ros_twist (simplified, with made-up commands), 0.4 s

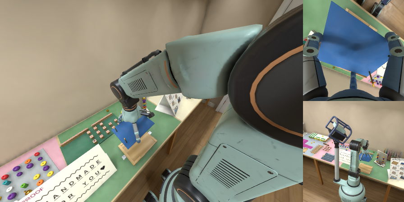R 305 -15 234, 4 -7 -100, 0 100 -7, 142, tips 0 -85 144, 75 43 144, -76 43 144. Base. Camera 31 149 682, 51 -54 -67, -73 -69 0

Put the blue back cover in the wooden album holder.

twist: {linear: {x: 0.000, y: 0.000, z: 0.000}, angular: {x: 0.00, y: 0.00, z: 0.00}}
gripper: {position: 0.141}
thumb: {thumb_x: 0.000, thumb_y: 0.000, thumb_z: 0.000}
index: {index_x: 0.000, index_y: 0.000, index_z: 0.000}
middle: {middle_x: 0.002, middle_y: 0.003, middle_z: -0.001}
cmd_vel: {linear: {x: 0.000, y: -0.052}, angular: {z: -0.045}}
